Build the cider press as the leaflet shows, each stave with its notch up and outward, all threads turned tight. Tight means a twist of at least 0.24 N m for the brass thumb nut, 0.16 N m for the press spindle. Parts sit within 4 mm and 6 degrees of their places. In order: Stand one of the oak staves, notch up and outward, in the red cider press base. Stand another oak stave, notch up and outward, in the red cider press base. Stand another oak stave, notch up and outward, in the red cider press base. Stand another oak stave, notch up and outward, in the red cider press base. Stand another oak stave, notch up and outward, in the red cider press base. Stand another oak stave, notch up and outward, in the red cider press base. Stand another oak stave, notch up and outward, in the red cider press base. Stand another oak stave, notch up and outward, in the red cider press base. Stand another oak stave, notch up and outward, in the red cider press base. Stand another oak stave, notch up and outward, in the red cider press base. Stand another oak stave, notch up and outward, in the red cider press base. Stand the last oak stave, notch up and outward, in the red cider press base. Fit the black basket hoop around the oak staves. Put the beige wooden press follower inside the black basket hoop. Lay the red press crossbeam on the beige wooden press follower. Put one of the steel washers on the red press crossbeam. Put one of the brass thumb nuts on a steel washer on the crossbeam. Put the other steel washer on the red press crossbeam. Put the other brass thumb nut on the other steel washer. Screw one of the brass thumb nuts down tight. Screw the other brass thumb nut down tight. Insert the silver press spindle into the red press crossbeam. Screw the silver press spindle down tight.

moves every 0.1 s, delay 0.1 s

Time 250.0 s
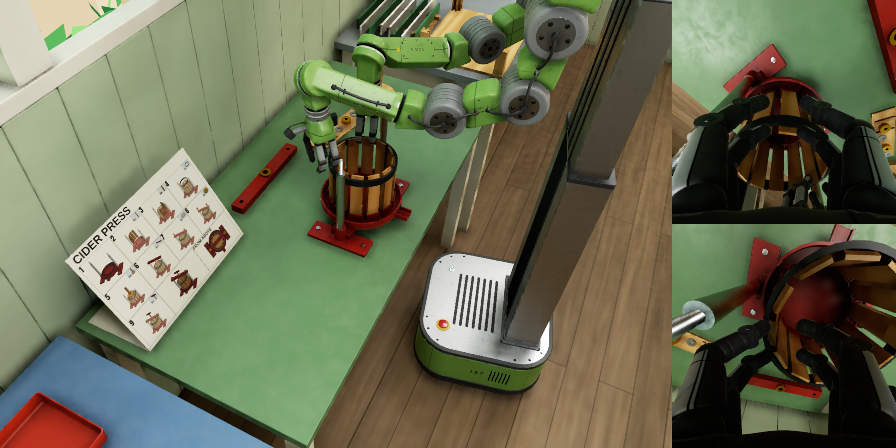C547 R519755566500600500486500401026t519479647i518521647m482521647r482479647e592697591 L489753537506600502457501590030t518523647i518477647m482477647r482523647e560699518

hold
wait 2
R501496502
R499493506500499501500t500498500i500502500m500502500r500497500
R495491519501499501500t500492500i500508500m500508500r500492500
R490492534t500491500i500510500m500510500r500490500
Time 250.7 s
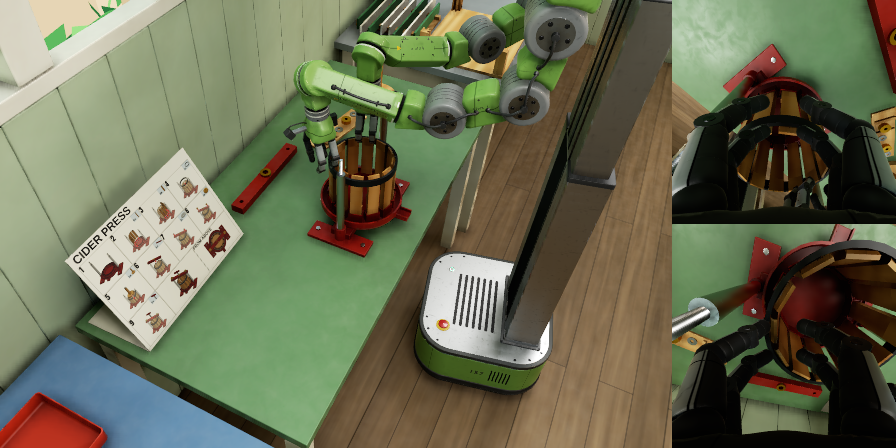C547 R519753567500600500486500401027t519479647i518521647m482521647r482479647e592696591 L489753537506600502457501590030t518523647i518477647m482477647r482523647e560699518

R485496550500499500500
R483500561
R486502566500499500500
R489502568501499500500t500499500
R494501567501499500500
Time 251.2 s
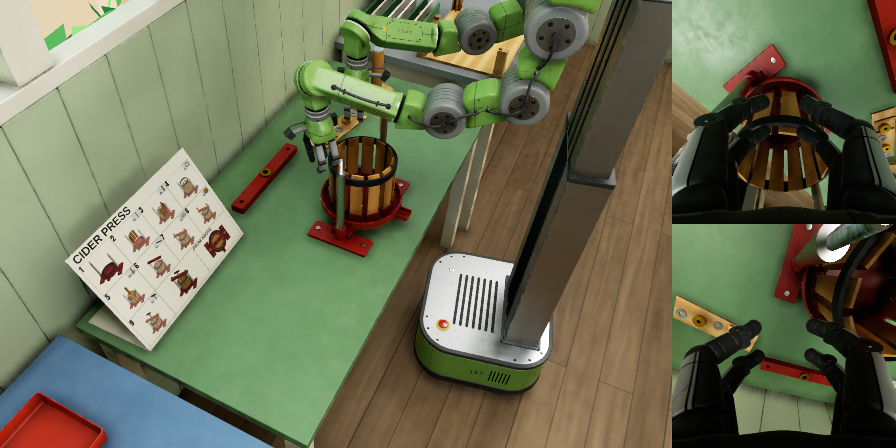C547 R511752594500600499488499401045t519470647i518531647m482531647r482469647e588694600 L489753537506600502457501590030t518523647i518477647m482477647r482523647e560699518

R498500565501499501500
R503501565501499501500e497494523 Le498500500
R507501565501499500500
R510501565501499500500
R514502565501499500500
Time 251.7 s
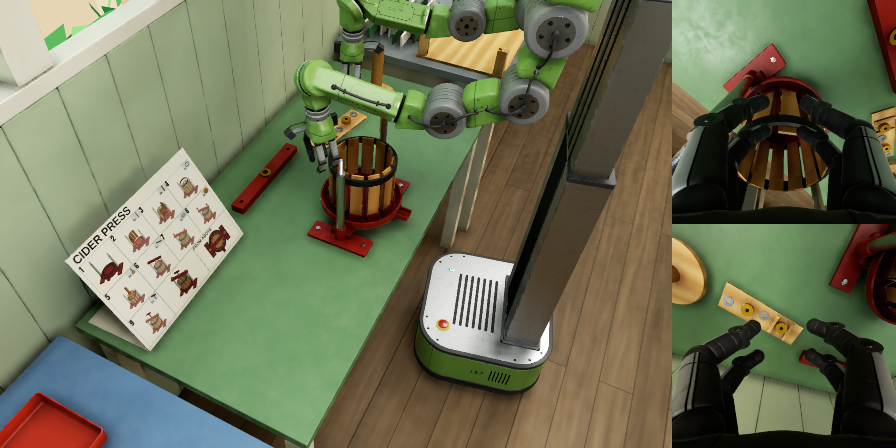C547 R510753630500600500490500401046t519469647i518531647m482531647r482469647e586692613 L489753537506600502457501590030t518523647i518477647m482477647r482523647e560699518

R518500564
R522500563501499500500
R526500562
R529500560501499500500
R531500556
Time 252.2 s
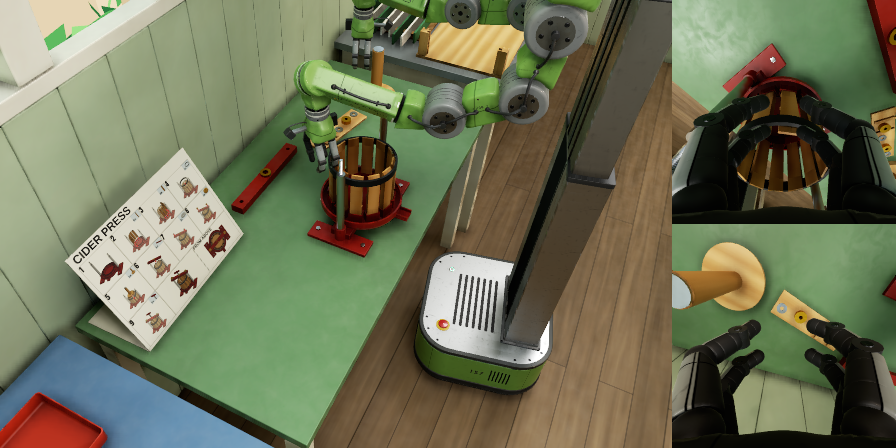C547 R520754665500600500492500400046t519469647i518531647m482531647r482469647e587691626 L489753537506600502457501590030t518523647i518477647m482477647r482523647e560699518

R532501551
R525500538501499500500
R517499524
R509499510
R503499502
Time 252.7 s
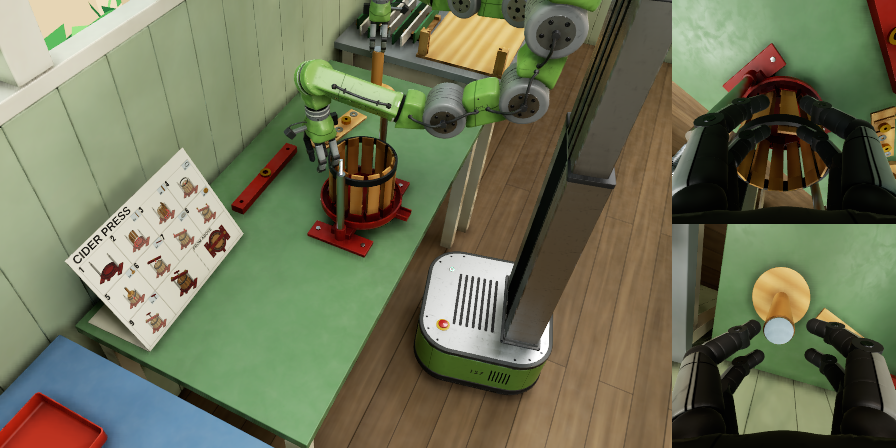C547 R533754689499600500493500400046t519469647i518531647m482531647r482469647e591689637 L489753538506600502457501590030t518523647i518477647m482477647r482523647e560699518

hold
hold
hold
hold
R501498498
R501498497
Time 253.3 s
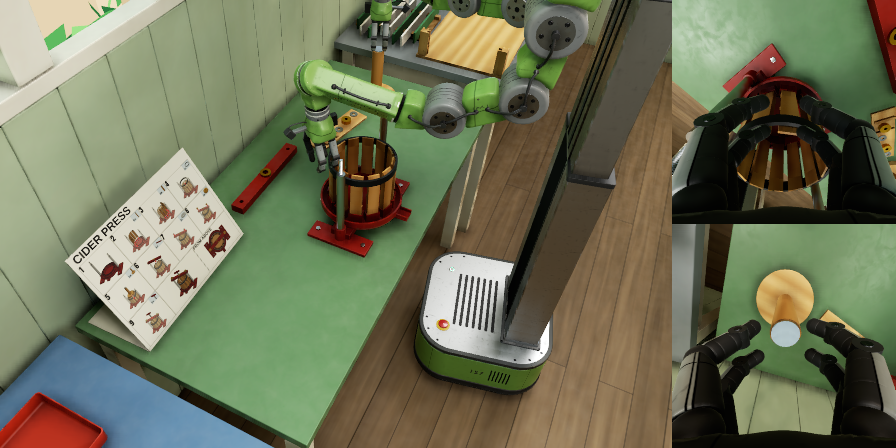C547 R534754690500600500493500400046t519469647i518531647m482531647r482469647e591689637 L489753537506600502457501590030t518523647i518477647m482477647r482523647e560699518

hold
hold
hold
R501507499e498498502 Le498501500
R501517499
